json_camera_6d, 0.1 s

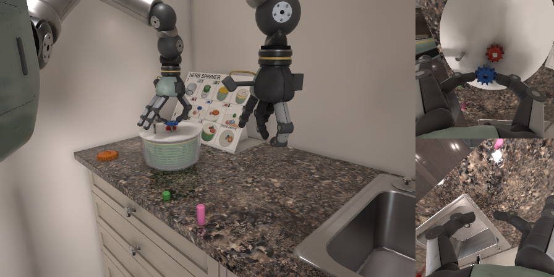R 122 6 576, 1 95 31, -22 -30 93, 30, tips 0 -25 129, 23 103 129, 0 22 131, -23 102 130. L -115 -50 922, -2 96 28, 82 -14 55, 33, tips 0 28 129, 23 -94 136, 0 -23 131, -23 -93 136. Base. Camera 386, -2 -95 -31
{"right": {"position": [0.122, 0.006, 0.576], "rotation": [-0.976, 0.073, -0.206, -0.219, -0.303, 0.927], "gripper": 0.030, "thumb": [0.000, -0.025, 0.129], "index": [0.023, 0.103, 0.129], "middle": [0.000, 0.022, 0.131], "ring": [-0.023, 0.102, 0.130]}, "left": {"position": [-0.115, -0.050, 0.922], "rotation": [-0.568, -0.244, 0.786, 0.823, -0.142, 0.550], "gripper": 0.033, "thumb": [0.000, 0.028, 0.129], "index": [0.023, -0.094, 0.136], "middle": [0.000, -0.023, 0.131], "ring": [-0.023, -0.093, 0.136]}, "base": [0.000, 0.000, 0.000]}

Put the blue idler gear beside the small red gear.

{"right": {"position": [0.122, 0.006, 0.576], "rotation": [-0.976, 0.073, -0.206, -0.219, -0.303, 0.927], "gripper": 0.031, "thumb": [0.000, -0.025, 0.129], "index": [0.023, 0.103, 0.129], "middle": [0.000, 0.023, 0.131], "ring": [-0.023, 0.103, 0.129]}, "left": {"position": [-0.116, -0.050, 0.924], "rotation": [-0.539, -0.251, 0.804, 0.842, -0.151, 0.517], "gripper": 0.018, "thumb": [0.000, 0.027, 0.129], "index": [0.023, -0.094, 0.136], "middle": [0.000, -0.020, 0.129], "ring": [-0.023, -0.093, 0.136]}, "base": [0.000, 0.000, 0.000]}
